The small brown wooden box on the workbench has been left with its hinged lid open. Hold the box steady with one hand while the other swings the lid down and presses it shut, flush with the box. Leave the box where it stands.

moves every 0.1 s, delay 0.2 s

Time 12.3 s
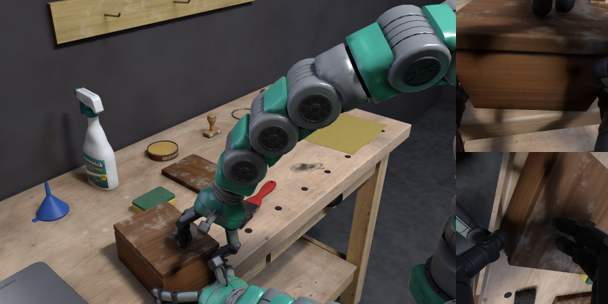C529 R488644414466593513413464534049t500466646i512533647m488533647e562542396 L482660408441534573578500563126t500577644i512426645m488427646e541594313

R507469503t500486500i500514500m500514500 L501500499t500501499i500499500m500498500
R509466504t500483500i500517500m500517500 L504497495t500504497i500495498m500495497
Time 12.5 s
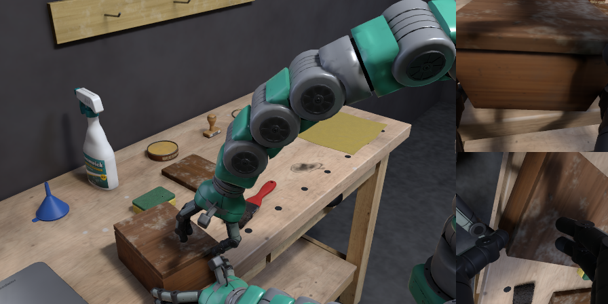C529 R488639414467593513413464534051t500465646i512533647m488533647e565539397 L482661408441534573578500563126t500579644i512424645m488425645e541594313

R513466505t500482500i500519500m500518500 L508493489t500509494i500489494m500491494
R514468506t500484500i500516500m500516500 L513488483t500510493i500488492m500489492
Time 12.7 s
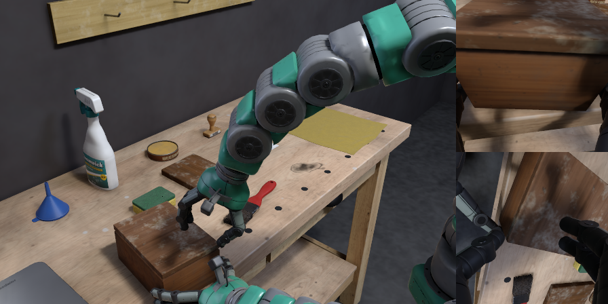C529 R490632415466593513413464534068t500457646i512542647m488542647e570535397 L482660407441534573578500563126t500579643i512423645m488423645e542594312

R513471506i500511499 L518483480t500507495i500492494m500491494
R513476505i500505499 L520475477t500503498i500497497m500495497
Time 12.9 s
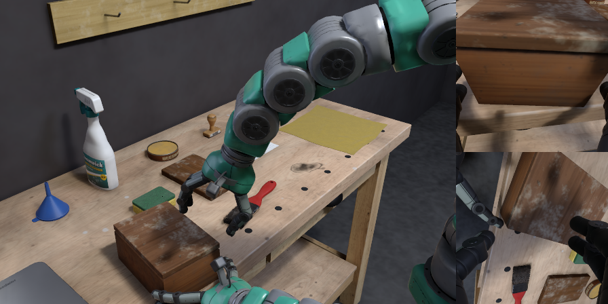C529 R493624416466593513413464534090t500446646i512553647m488553647e574532398 L484658404441534573578500563126t500585640i512417642m488419642e544591309

R510480504 L520470476
R508485503 L517472479
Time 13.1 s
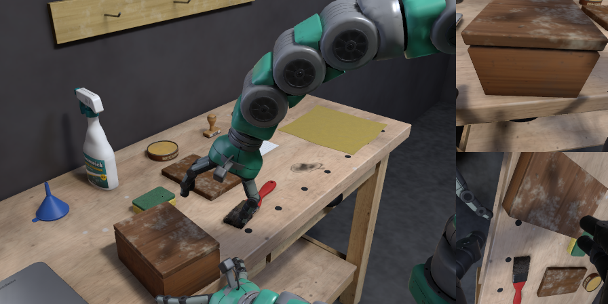C529 R496618417467593513413464534103t500439646i512560647m488559647e578529399 L488654399441534573578500563126t500589636i512412638m488413638e548586303

R506490502 L512473483
R503495501 L510479489
